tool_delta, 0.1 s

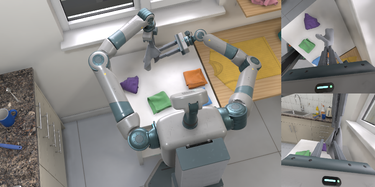R -2 1495 1196, -93 30 -23, -24 0 97, 40. L -44 1424 1207, 9 99 10, 21 -12 97, 6. Base. Camera 2536, -7 85 52, 100 8 0

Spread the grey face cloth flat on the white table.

R500500500500500500500 L500500500500500500499 B500500500
